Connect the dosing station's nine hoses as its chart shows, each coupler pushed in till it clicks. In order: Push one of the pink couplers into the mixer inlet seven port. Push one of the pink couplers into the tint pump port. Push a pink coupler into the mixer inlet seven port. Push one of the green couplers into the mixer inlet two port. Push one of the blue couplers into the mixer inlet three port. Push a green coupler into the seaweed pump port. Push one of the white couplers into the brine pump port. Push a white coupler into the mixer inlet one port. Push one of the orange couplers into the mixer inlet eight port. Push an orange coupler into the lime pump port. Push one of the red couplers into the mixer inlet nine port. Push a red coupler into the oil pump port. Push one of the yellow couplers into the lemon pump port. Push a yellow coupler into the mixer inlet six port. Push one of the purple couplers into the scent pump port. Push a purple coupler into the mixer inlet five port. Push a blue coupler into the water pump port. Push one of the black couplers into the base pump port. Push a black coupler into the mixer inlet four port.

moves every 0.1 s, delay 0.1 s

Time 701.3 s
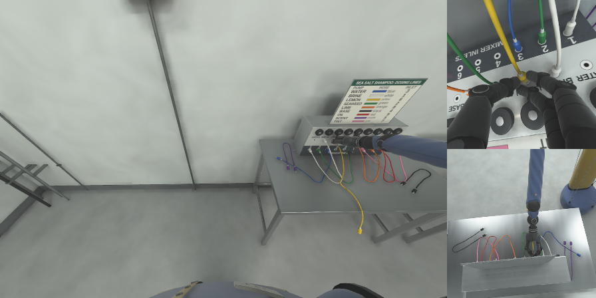C543 R709676454505563577407475526000t500487676i515517678m485500674e682565293

R499497503
R499497503
R499497503t500509497i500483493
R498497504t500512495i500481492m500497498
R498497505t500515494i500479491m500495498
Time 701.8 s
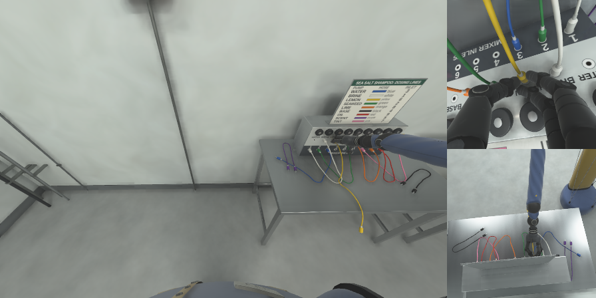C543 R709676456505563577407475527000t500487676i515517678m485500674e681566295

R498498505t500517492i500478490m500493497
R498498504t500519491i500476489m500492496
R498497503t500522489i500474488m500491495
hold
R498497503i500473487
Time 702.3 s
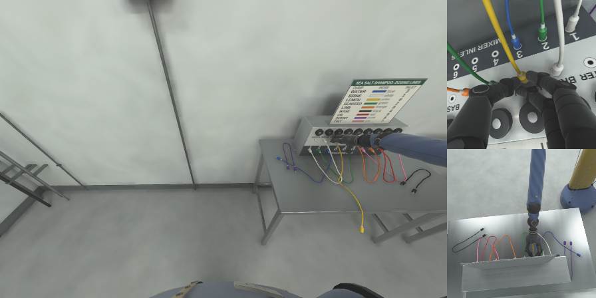C543 R709676457505564577407475527000t500488676i515517678m485498673e681566296

hold
hold
hold
hold
hold
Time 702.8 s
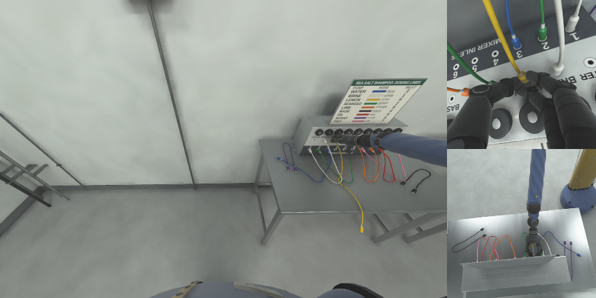C543 R709676457505564577407475527000t500488676i515517678m485498673e681566297

R498497502t500515493i500481492m500494497
R498498501t500505498i500494498m500498499e495502508
R499498500t500499500i500501500m500501500
R499498499t500498500i500502500m500502500
R499498498t500497500i500503500m500504500
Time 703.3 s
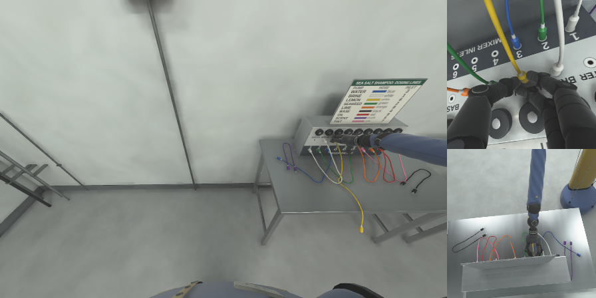C543 R709676457505563577407475526000t500486676i515518678m485499674e681566297

R498499496501500500500t500496500i500504500m500506501
R498499494t500491500i500508500m500517503
R497499493502499500500t500491500i500504500m500517503
R497499494t500495500i500500499m500514503
R498499494502499500500i500497500m500508502
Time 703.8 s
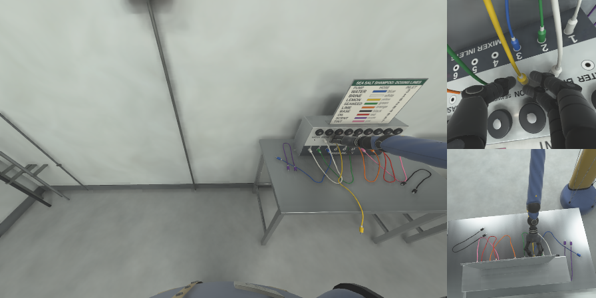C543 R709677455504562578407475525020t500477676i515525678m485515676e681566294

R498499495502499500500t500501500i500497500
R498498496
Rm500502500
hold
Rt500504500i500495500m500496500
hold
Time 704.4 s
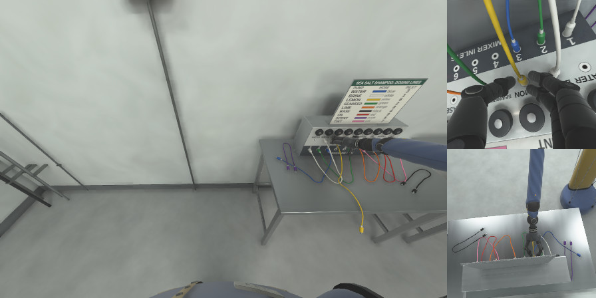C543 R708677454504561579406474524021t500477676i515522678m485521678e682567292

Rt500504500i500495500
Rt500504500i500495500m500496500
Rt500504500i500495500m500496500
Rt500504500i500495500m500496500
Rt500504500i500495500m500496500
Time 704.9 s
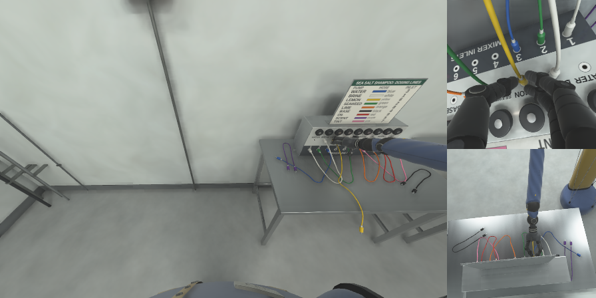C543 R708677454503561579406474524007t500484676i515514678m485515678e682567292

Rt500504500i500495500m500496500
Rt500499500i500498500m500495500
Rt500501500m500499500
Rt500506498i500496498m500497499
Ri500495498
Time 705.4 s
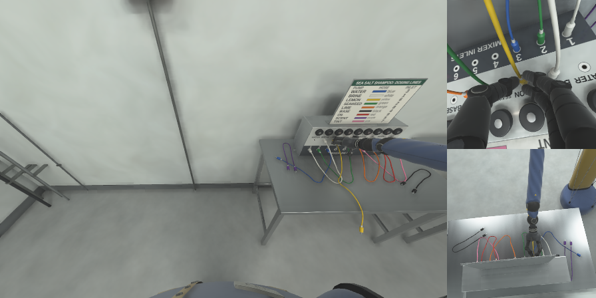C543 R708677454503561580406474524003t500485677i515510678m485511678e683567292

R499498500
R499498502m500497498
R498499504
R498499505
R498498507
R499498508
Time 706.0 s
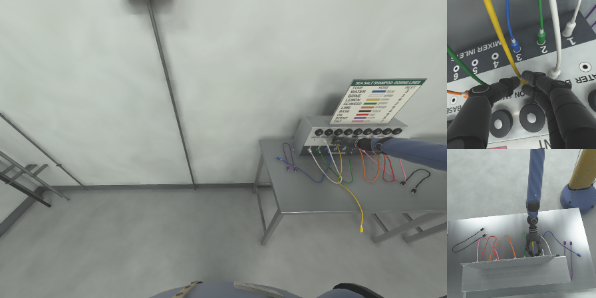C543 R708677455503561579406474524001t500486676i515510678m485511677e682567294

R499498510501500500500
R498498511
R498498512
hold
hold
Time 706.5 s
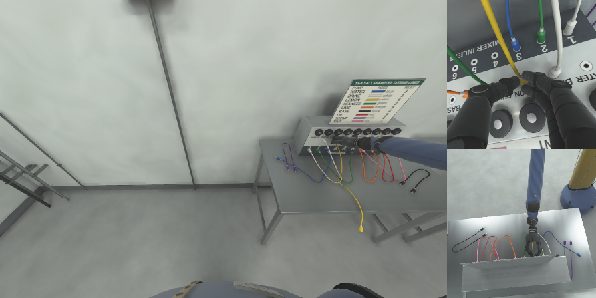C543 R709677457503561579406474524001t500486676i515510678m485510677e681568296

R498499508
hold
hold
hold
hold
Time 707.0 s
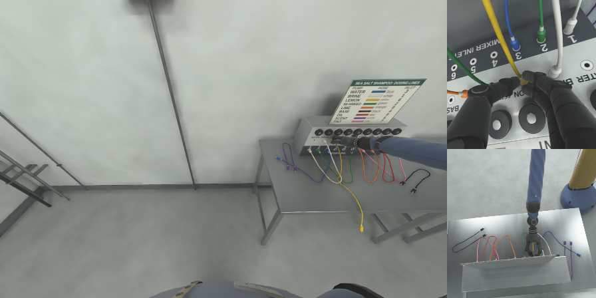C543 R709677457503561579406474524001t500486676i515510678m485511677e681568297

hold
R498499504t500504499i500497499m500498500
R498499501t500501500i500499500m500499500
R498499499t500499500i500501500m500501500
R498499499t500497500i500502500m500503500
